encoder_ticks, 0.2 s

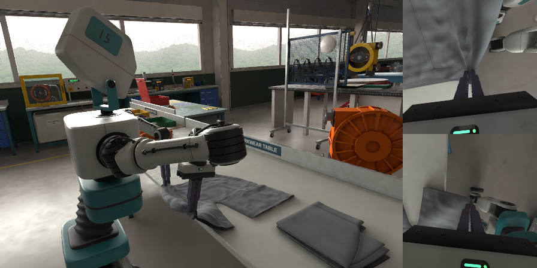R joints 112 57 -114 134 -73 82 -18, 269 -215 933, -21 0 -98, -98 0 21, 6. L joints 85 53 -100 127 79 -80 -15, 346 199 851, 0 0 -100, -100 -1 0, 9. Torso joints 361. Base. Camera -101 -939 1417, 49 83 -25, 85 -52 -5
3321,2697,753,3575,1212,2981,1842,6,3014,2656,906,3493,2943,1132,1879,9,361,0,0,2048

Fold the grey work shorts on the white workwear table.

3323,2694,757,3567,1219,2986,1838,8,3017,2656,908,3491,2947,1130,1876,4,361,0,0,2048
